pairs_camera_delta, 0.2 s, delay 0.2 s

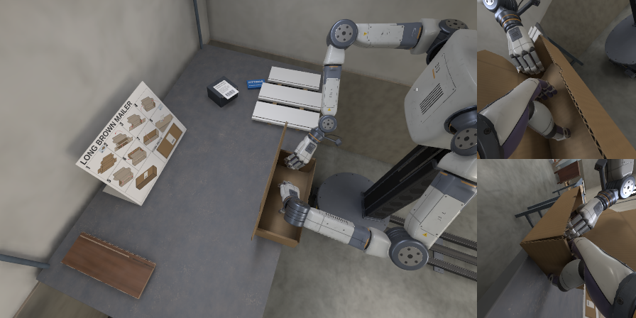R 236 12 1096, -52 32 79, -29 80 -52, 24, tips 15 27 124, 21 68 125, 4 66 125, -12 64 122, -28 66 109. L 188 170 1018, -24 40 88, -33 82 -46, 81, tips 14 1 124, 20 -94 125, 4 -94 125, -13 -95 121, -27 -94 107. Base. Camera 982, 0 -50 -86

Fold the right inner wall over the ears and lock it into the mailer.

R: position x=-1 y=-1 z=+2 rotation rx=-2.8 ry=-1.6 rz=-1.3 grip=-19 thumb thumb_x=+3 thumb_y=+30 thumb_z=-11 index index_x=-1 index_y=-15 index_z=-4 middle middle_x=+0 middle_y=-7 middle_z=-2 ring ring_x=+0 ring_y=-2 ring_z=+0 little little_x=+0 little_y=+0 little_z=+0 | L: position x=+0 y=+5 z=+8 rotation rx=-0.7 ry=+0.1 rz=-0.1 grip=-2 thumb thumb_x=+1 thumb_y=-1 thumb_z=+0 index index_x=+1 index_y=+1 index_z=+0 middle middle_x=+0 middle_y=+1 middle_z=+0 ring ring_x=+0 ring_y=+0 ring_z=+0 little little_x=-1 little_y=-2 little_z=+0 | base forward=+0 left=+0 turn_left=+0.0
